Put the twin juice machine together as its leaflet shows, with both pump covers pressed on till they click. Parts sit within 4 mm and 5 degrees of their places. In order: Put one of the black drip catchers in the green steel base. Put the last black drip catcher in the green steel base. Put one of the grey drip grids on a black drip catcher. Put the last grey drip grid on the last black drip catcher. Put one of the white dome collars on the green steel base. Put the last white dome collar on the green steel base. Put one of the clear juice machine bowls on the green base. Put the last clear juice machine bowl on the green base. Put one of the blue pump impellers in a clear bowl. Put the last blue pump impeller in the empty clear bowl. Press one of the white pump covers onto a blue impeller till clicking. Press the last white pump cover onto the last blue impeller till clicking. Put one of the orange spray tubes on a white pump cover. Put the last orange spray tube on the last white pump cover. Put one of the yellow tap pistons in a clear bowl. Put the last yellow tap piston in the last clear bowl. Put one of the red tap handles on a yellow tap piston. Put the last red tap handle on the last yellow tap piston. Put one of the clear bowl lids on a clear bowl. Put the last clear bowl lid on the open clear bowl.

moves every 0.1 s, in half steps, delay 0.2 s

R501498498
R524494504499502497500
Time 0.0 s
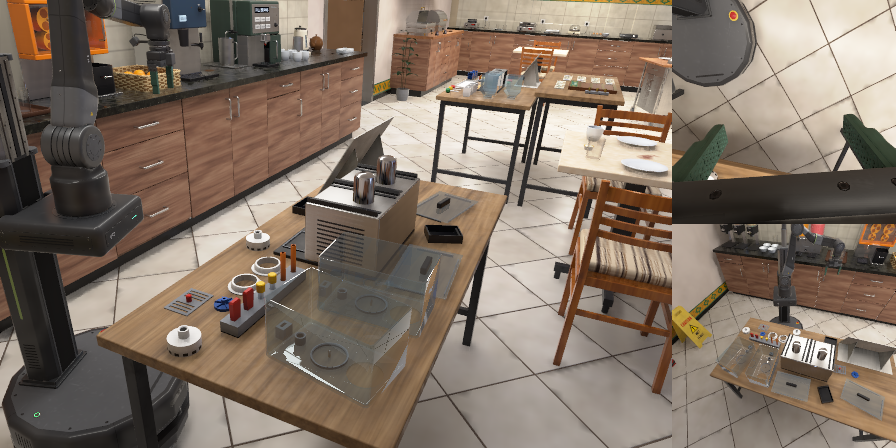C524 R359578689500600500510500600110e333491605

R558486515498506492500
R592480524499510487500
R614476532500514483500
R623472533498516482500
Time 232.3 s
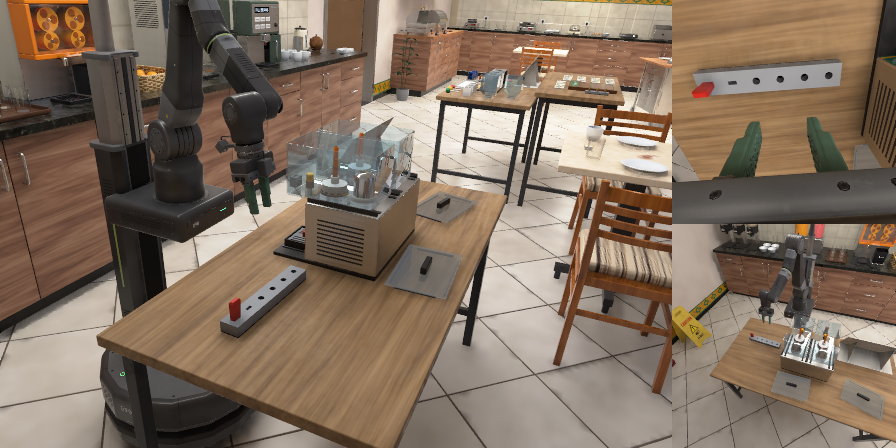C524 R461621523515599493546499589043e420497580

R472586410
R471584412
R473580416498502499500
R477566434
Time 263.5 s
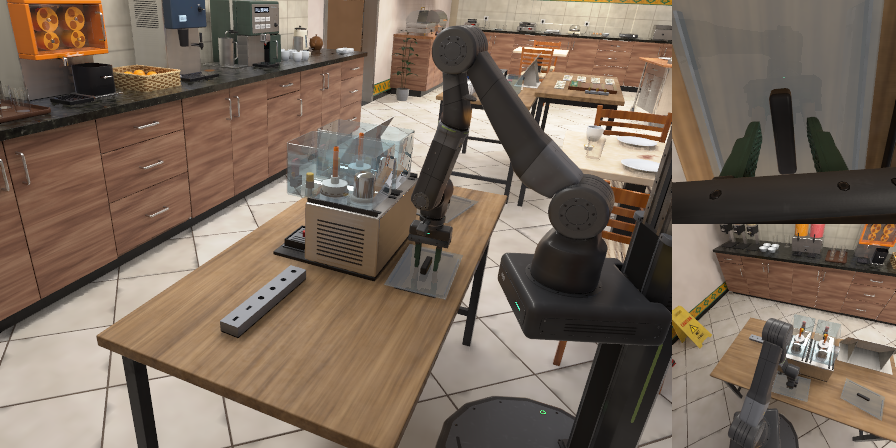C524 R574672564500600500408500539031e573522545

hold
hold
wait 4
R501464498
R501428498
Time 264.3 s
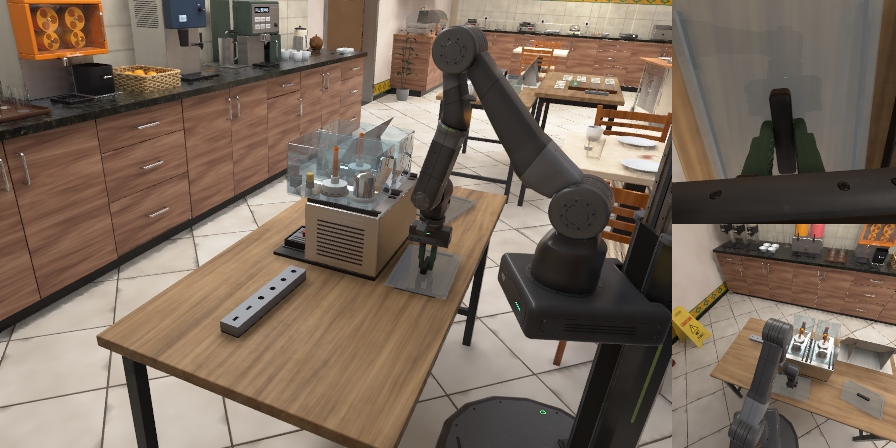C524 R574672564500600500408500539018e573522545

R501410498
R501406498
R501406498
R503406499
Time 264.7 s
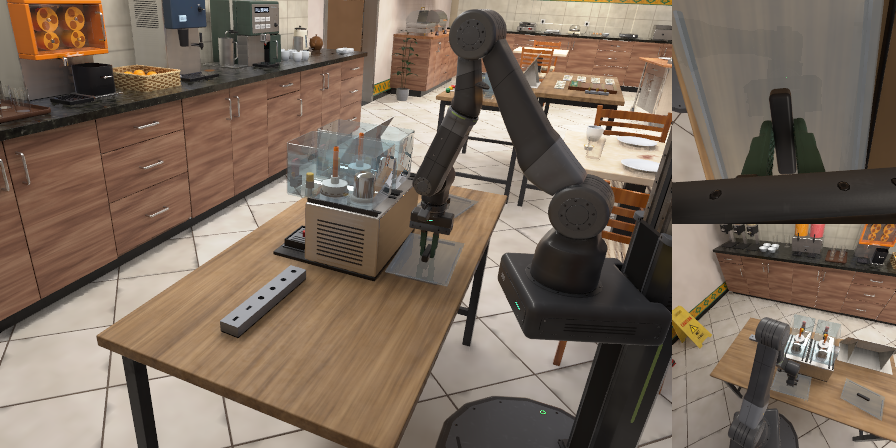C524 R574657564500600500408500539017e587508536

R501406498
R501406498
R501408498
R501408498
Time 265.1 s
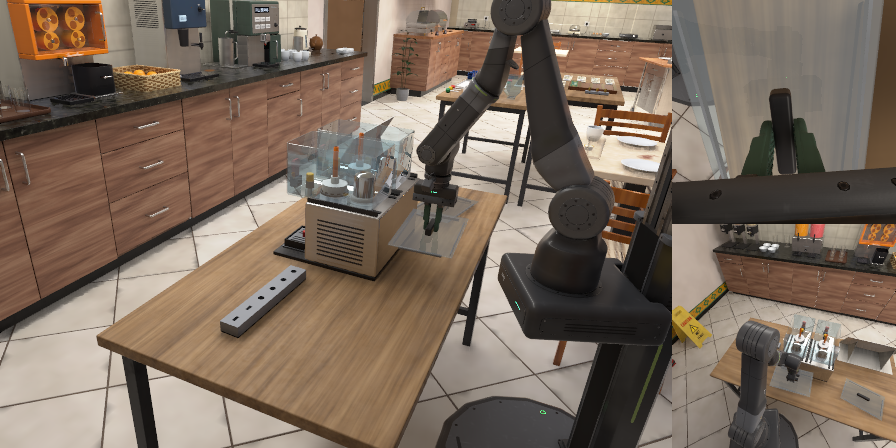C524 R574637563500600500408500539017e604497525

R501408498
R500406500
R500406500
R501408498
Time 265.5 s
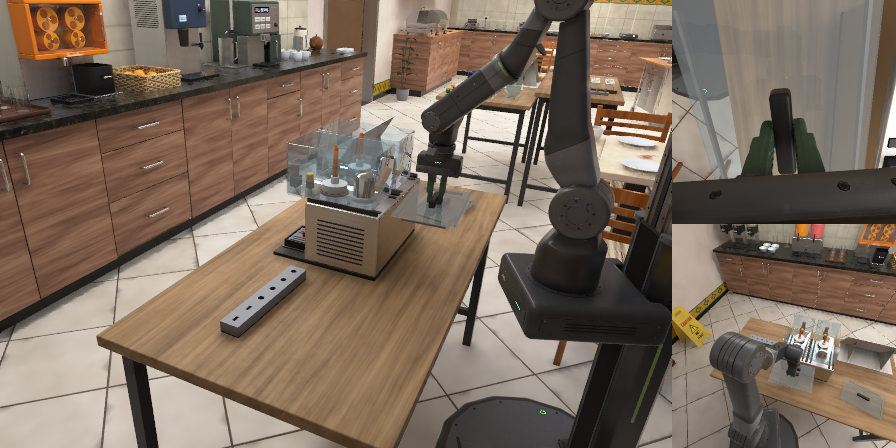C524 R574619563500600500408500539017e616492518

R501408498
R498408499
R494408501500496500500
R485410504500490500500
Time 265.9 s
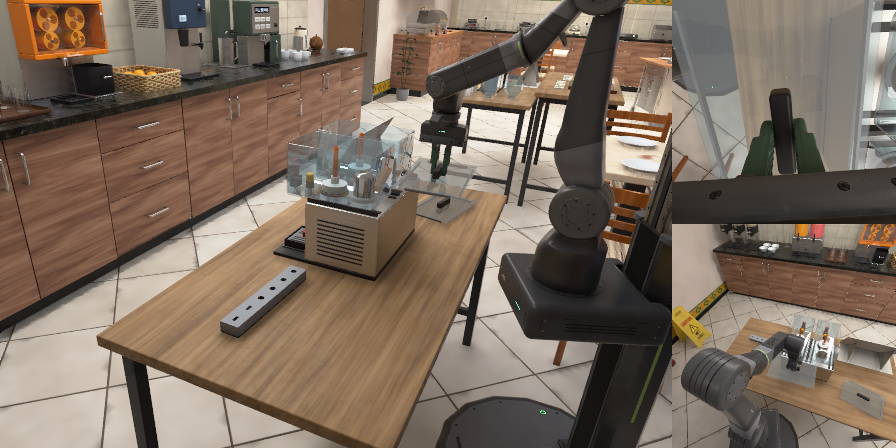C524 R574596563500600500408500539017e632489508

R468418512501478498500
R445430520501462498500
R414456531500442500500
R391482539500426500500
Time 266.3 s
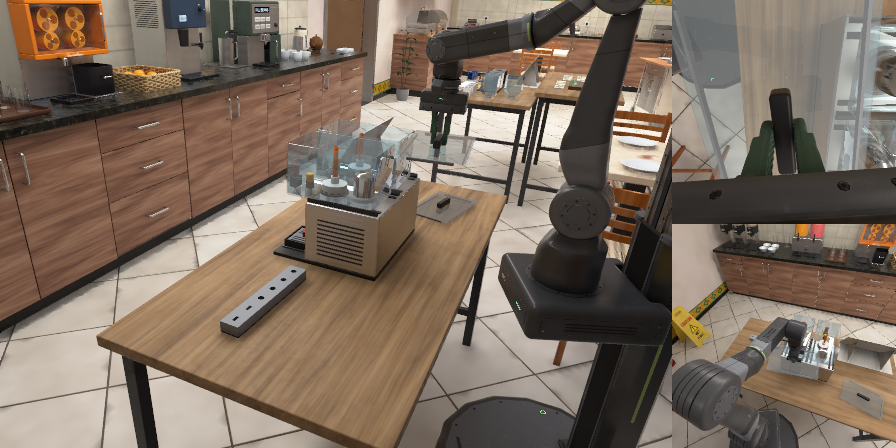C524 R569578565500600500404500527017e632489507

R380504541500418500500
R377516542499416502500
R379522543501418503500
R381522542502418501500
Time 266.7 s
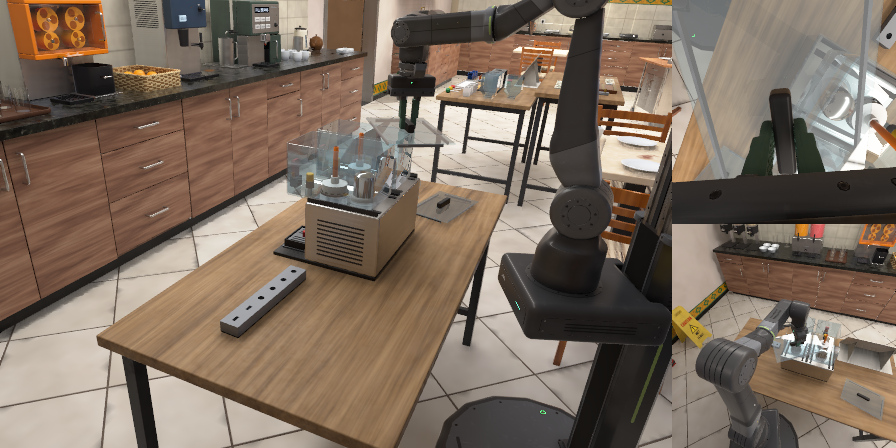C524 R545575574501600500404501471017e611493518

R386520539502420501500
R396518535501428503500
R423512527501448503500
R453506516502466501500
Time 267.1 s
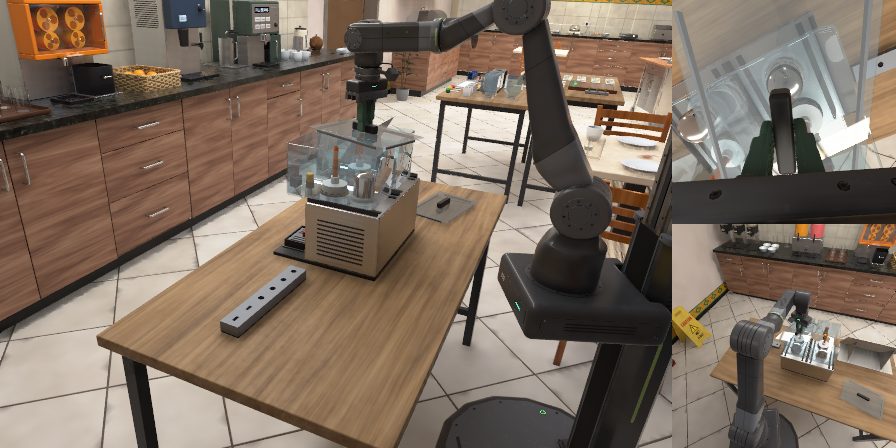C524 R523579582501600500433500426017e594501526

R479500505502482501500
hold
hold
hold
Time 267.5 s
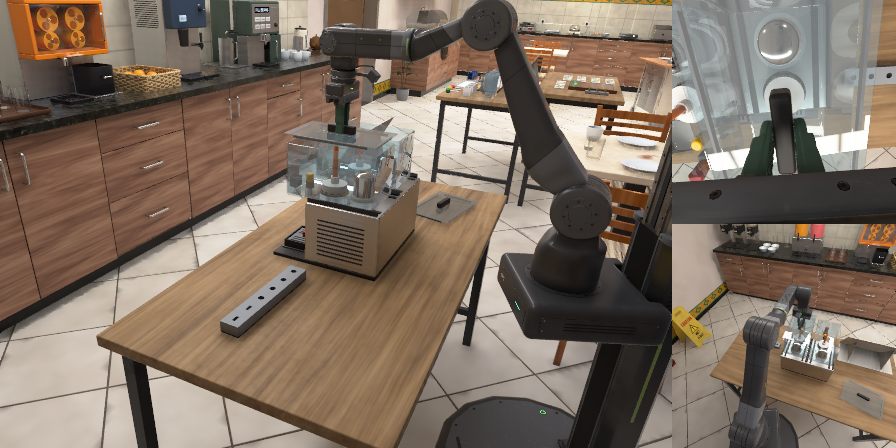C524 R510582586500600500457500410017e584508531

hold
R503502499
R503506499
R502510497
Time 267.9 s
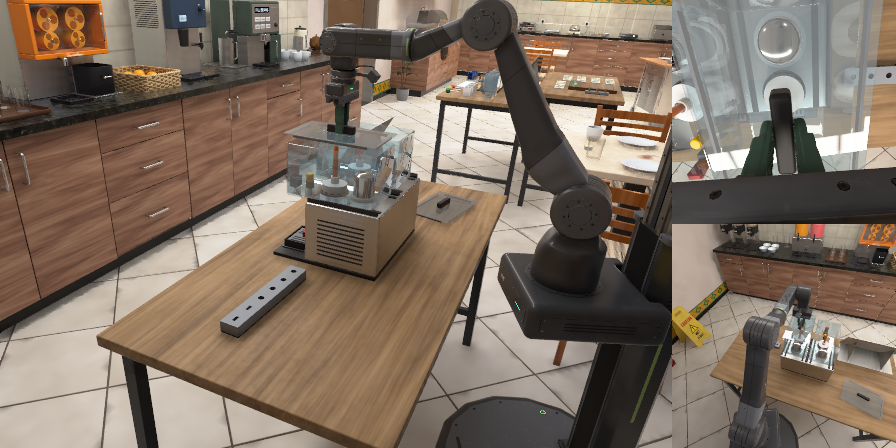C524 R510582586500600500457500410017e584508531

R502508497
R502508497
R503508499
R503508499
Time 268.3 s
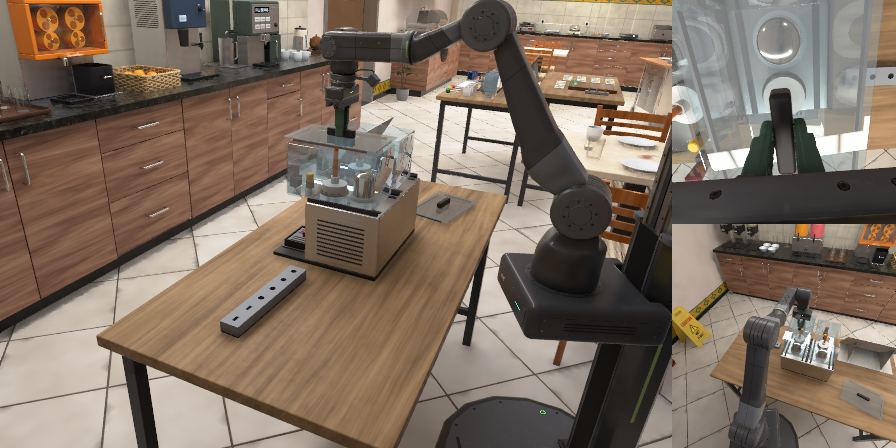C524 R510584586500600500457500410017e583509531

R502508497
R502508497
R502508497
R501506498498500499500
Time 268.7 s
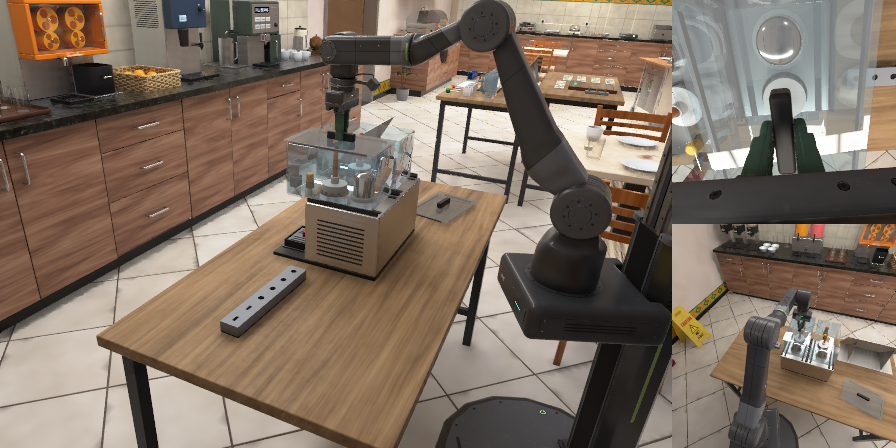C524 R510587586500600500457500410017e583509531

R501502498
hold
hold
R501498498
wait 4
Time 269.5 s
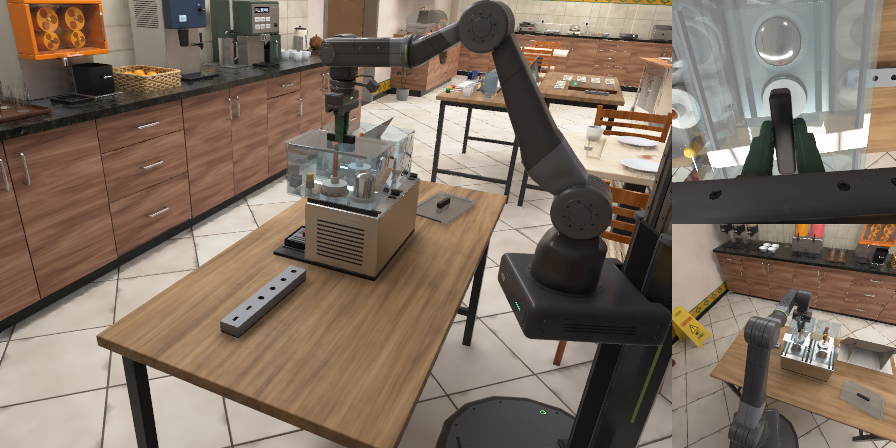C524 R510588586500600500457500410017e582510532

hold
hold
hold
R501498498500500500513
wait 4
R504498498
hold
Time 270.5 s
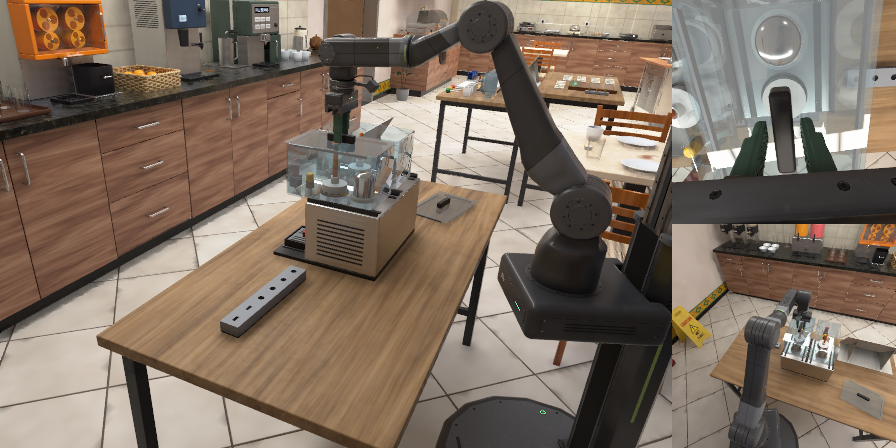C524 R510588586500600500457500410030e582510532

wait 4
R502498497
hold
hold
R506462499502502501514
R514430507502506501500
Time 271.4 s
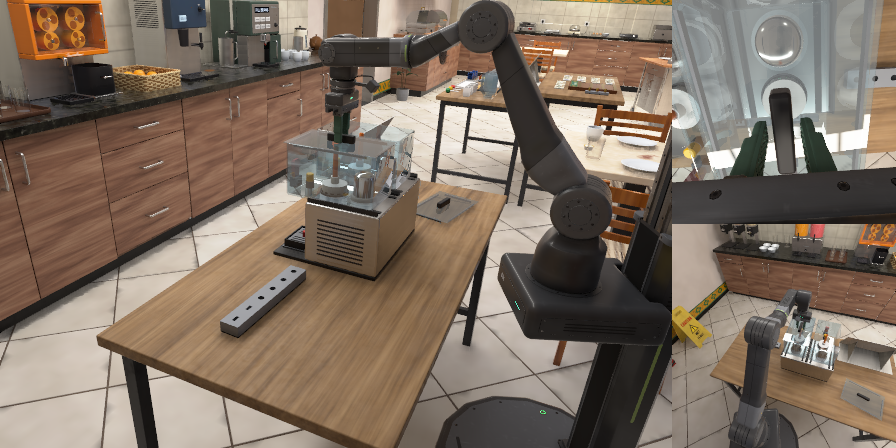C524 R510588586500600500457500410030e583510532

R542428534500518500500
R568448563500534500500
R584462582500544500500
R591474584500546500500
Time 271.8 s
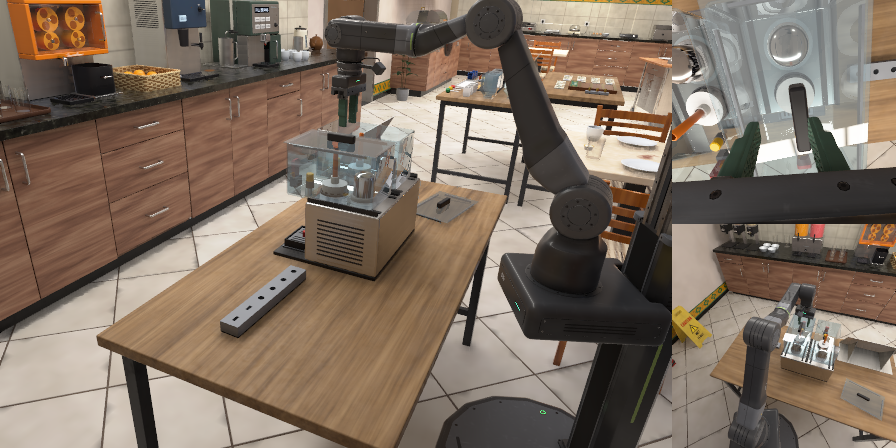C524 R516576591500600500448500414044e586507532

R592478585500546500500
R592478585500546500500
R594480586500548500500
R594486586500548500500
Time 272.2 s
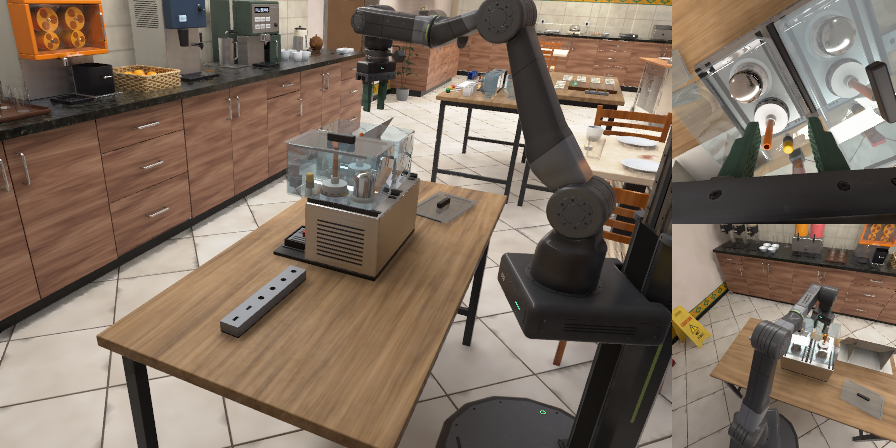C524 R538570613500600500419500441044e596505541

R592502585501546498500
R589522583501544498500
R581546577501542498500
R575568571500538500500
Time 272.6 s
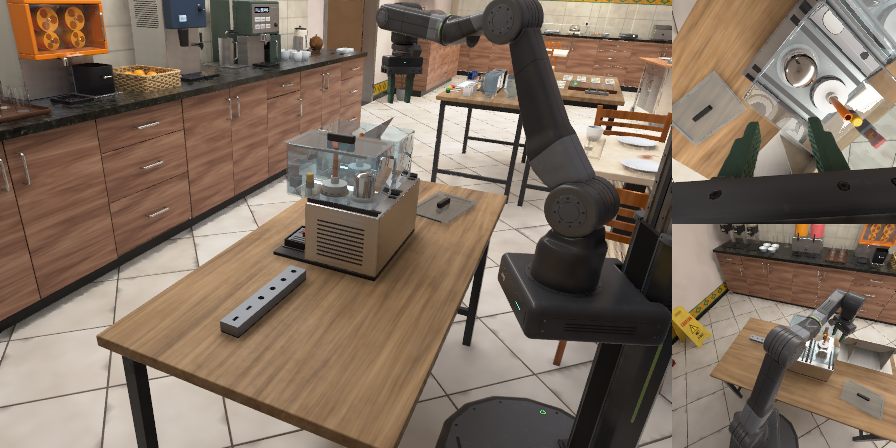C524 R555570629500600500405500468044e600506548

R566586560502534501500
R559596552503530499500
R554600549501528498500
R554602549500526500500
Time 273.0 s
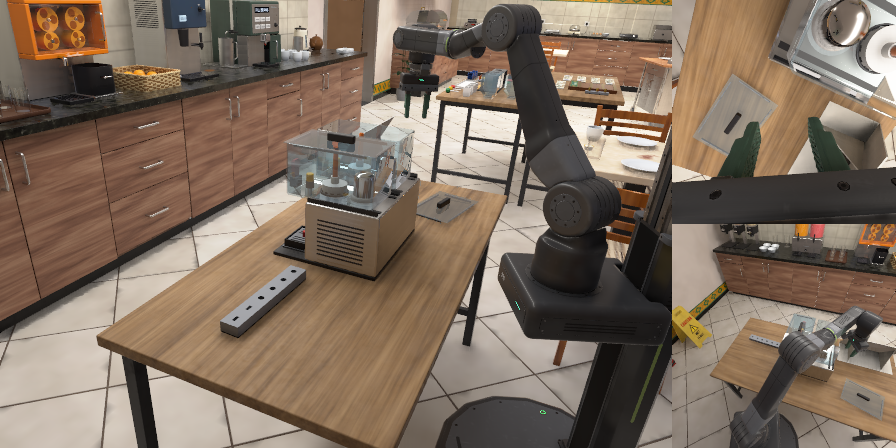C524 R570586645499600499400499496044e604511558

R554604549502526501500
R554602549503526499500
R552602548501528498500
R552602548500528500500
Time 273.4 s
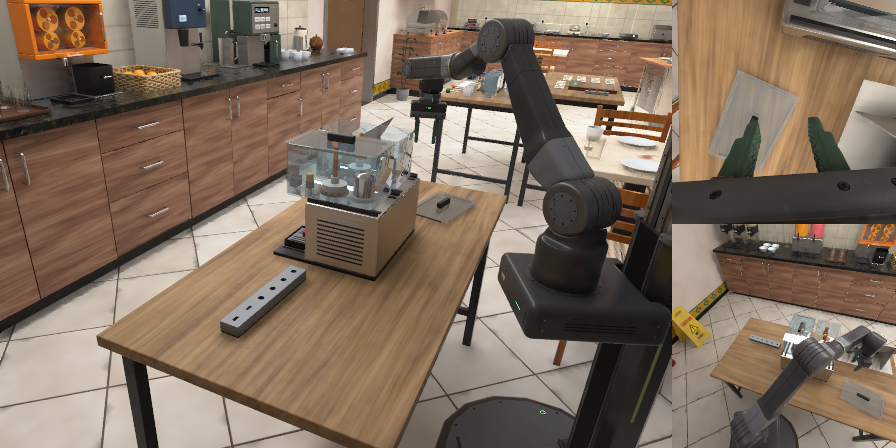C524 R582608656500600500401500516044e606519570

R554602549502526501500
R554602549502526501500
R554602549501528498500
R553602551501528498500
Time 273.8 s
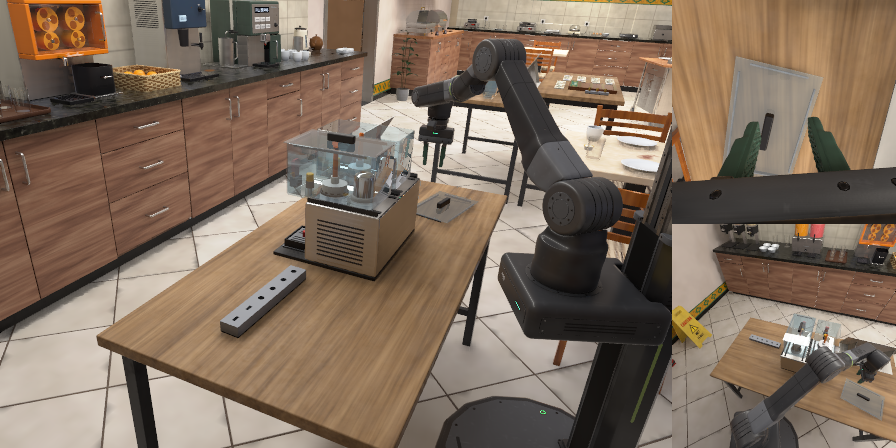C524 R594634668500600499408500538044e608535586

R550600547502526501500
R549594546502524501500
R540576537503520499500
R528556526503514499500
